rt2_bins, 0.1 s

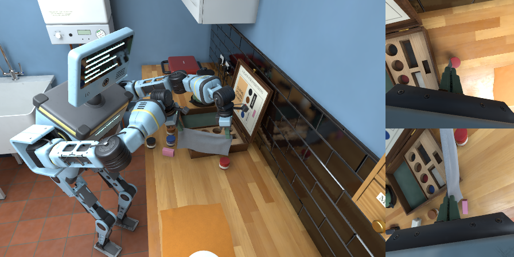R 462 150 183, 26 33 -91, 28 -92 -26, 2. L 683 196 180, 20 4 -98, 19 -98 0, 2. Base. Camera 844 -664 885, -29 73 -62, 92 39 3

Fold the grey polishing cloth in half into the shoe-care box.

0 128 128 128 128 128 128 255 128 128 128 128 128 128 255 128 128 128
